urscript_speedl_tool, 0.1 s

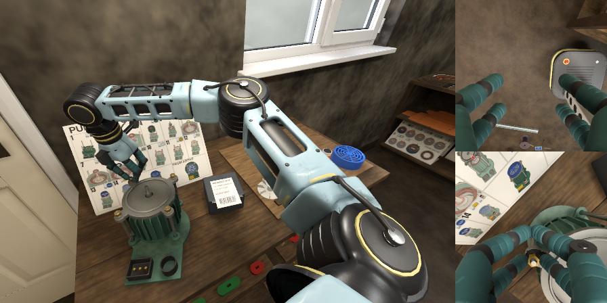R -263 385 407, 5 98 17, 96 0 -29, 0, tips 18 -7 131, 19 7 132, -19 17 131, -19 -11 131. L -450 333 -227, 0 100 0, 65 0 76, 56, tips 19 36 131, 19 -36 131, -19 -37 131, -19 36 131. Base. Head -49 37. Camera 574, 0 61 79, 100 0 0

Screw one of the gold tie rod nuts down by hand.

speedl(in_tool([-0.003, 0.022, 0.002, -0.16, 0.00, 0.86]), a=5) # right
rq_move(255) # right
set_thumb([0.000, 0.000, 0.000]) # right
set_index([0.000, -0.010, -0.004]) # right
set_middle([0.000, -0.012, -0.001]) # right
set_ring([0.000, 0.000, 0.000]) # right
speedl(in_tool([0.000, 0.000, 0.000, 0.00, 0.00, 0.00]), a=5) # left
rq_move(127) # left
set_thumb([0.000, 0.000, 0.000]) # left
set_index([0.000, 0.000, 0.000]) # left
set_middle([0.000, 0.000, 0.000]) # left
set_ring([0.000, 0.000, 0.000]) # left
set_base([0.000, 0.000, 0.00])
set_head([0.00, 0.00])
